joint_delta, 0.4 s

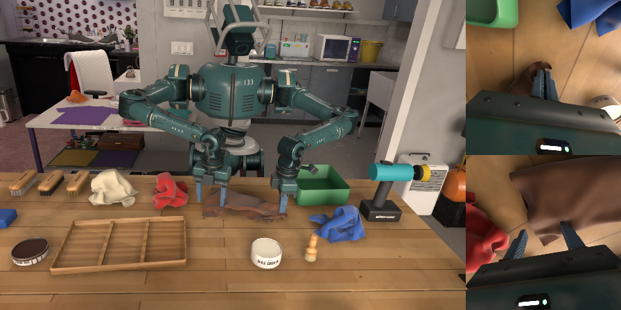R joints 92 22 -101 89 91 -80 82, 482 -65 32, 1 -1 -100, 26 96 0, 66. L joints 84 33 -90 85 86 -87 -38, 517 160 33, -1 0 -100, 100 0 -1, 3. Torso joints 395. Base. Camera 1350 -55 604, -90 5 -43, 3 100 6

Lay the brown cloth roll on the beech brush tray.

R489497495495490509500500 L500500500500500500500497 B500500500
